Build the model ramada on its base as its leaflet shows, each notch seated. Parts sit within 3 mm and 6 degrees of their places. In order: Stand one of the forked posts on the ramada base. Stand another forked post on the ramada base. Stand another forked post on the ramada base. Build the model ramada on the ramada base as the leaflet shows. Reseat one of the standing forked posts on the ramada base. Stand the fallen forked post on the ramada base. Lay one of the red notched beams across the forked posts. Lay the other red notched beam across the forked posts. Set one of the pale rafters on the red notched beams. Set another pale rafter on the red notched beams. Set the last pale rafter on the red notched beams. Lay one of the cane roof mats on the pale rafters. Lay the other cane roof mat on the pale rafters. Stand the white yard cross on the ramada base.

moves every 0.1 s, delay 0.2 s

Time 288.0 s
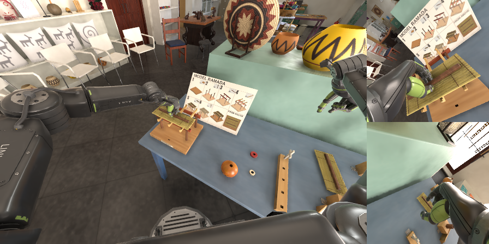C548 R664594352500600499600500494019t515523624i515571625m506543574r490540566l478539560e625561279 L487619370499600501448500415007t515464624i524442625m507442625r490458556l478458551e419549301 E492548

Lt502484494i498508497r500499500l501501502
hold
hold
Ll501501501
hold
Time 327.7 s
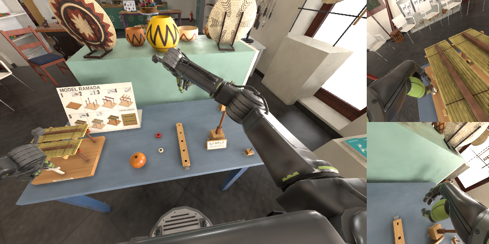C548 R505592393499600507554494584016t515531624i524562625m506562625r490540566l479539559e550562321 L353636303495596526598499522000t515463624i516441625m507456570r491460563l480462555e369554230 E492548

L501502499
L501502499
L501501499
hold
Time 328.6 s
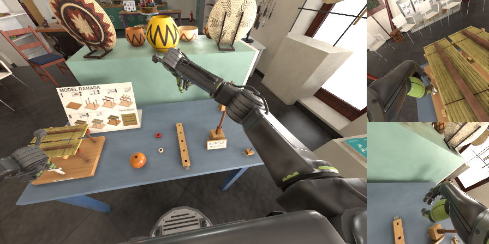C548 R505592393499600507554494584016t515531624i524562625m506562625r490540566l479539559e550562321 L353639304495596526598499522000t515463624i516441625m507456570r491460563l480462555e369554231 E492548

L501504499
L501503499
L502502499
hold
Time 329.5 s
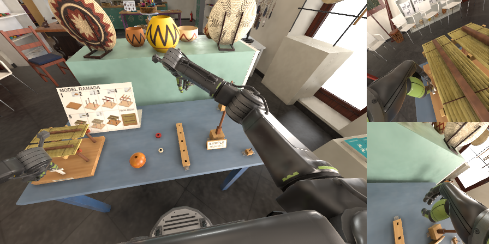C548 R504592393499600507554494584016t515531624i524562625m506562625r490540566l479539559e550562322 L353641304494596526598500522000t515463624i516441625m507456570r491460563l480462555e369555233 E492548

Lt500504500i500496500l501500500
Lt500510500i499491500m500500501r500500501l500500501
L501497499t500510500i499490500m500500502r500500502l500500501
L501491497t500507500i499495500l499499504
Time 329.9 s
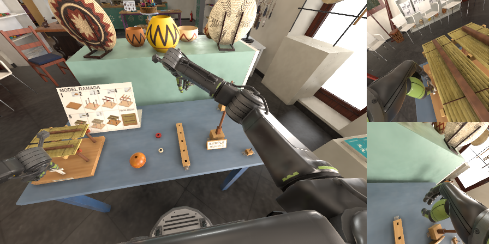C548 R504592393499600507554494584016t515531624i524562625m506562625r490540566l479539559e550562321 L353641304495596526598499522003t515466624i516439625m507456570r491460563l480462555e369555233 E492548

L502484495m499500502r500500502
L503476490
L504471484m500500502
L505468476l500500501
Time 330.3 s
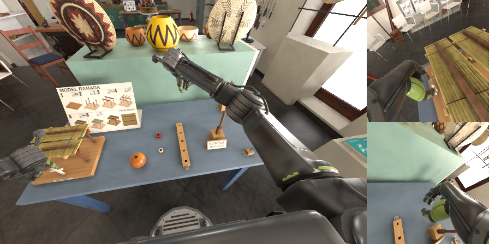C548 R505592393499600507554494584016t515531624i524562625m506562625r490540566l479539559e550562321 L353638303495596526598500522016t515475624i515431625m507456572r491460565l479462558e369554230 E492548

L505469470m500500501
L505474472
L505481478
L503489486
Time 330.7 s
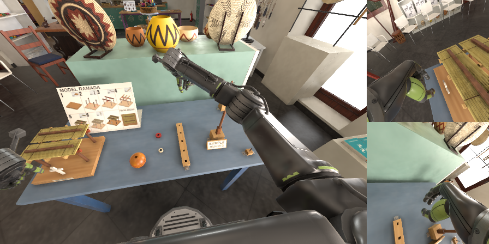C548 R505592393499600507554494584016t515531624i524562625m506562625r490540566l479539559e550562322 L355624292495596527598499522017t515475624i515431625m506456574r491460566l478461559e370556214 E492548

L502494492
hold
L501498499
L501498499
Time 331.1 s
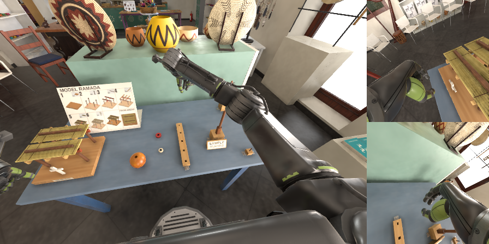C548 R505592394499600507554494584016t515531624i524562625m506562625r490540566l479539559e550562322 L356620287495596526598499522016t515475624i515431625m506456574r491460566l478461559e372557206 E492548

hold
hold
hold
hold
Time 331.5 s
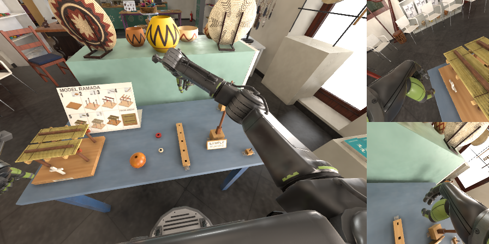C548 R505592394499600507554494584016t515531624i524562625m506562625r490540566l479539559e550562322 L356619287495596526598499522016t515475624i515431625m506456574r491460566l478461559e372557205 E492548

hold
hold
hold
hold
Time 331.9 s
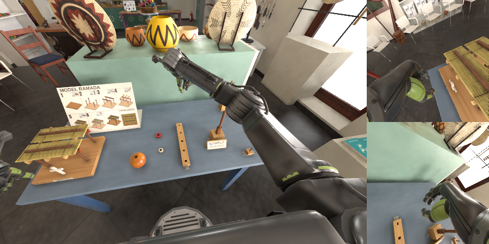C548 R505592394499600507554494584016t515531624i524562625m506562625r490540566l479539559e550562322 L356619287495596526598499522016t515475624i515431625m506456574r491460566l478461559e372557205 E492548

done
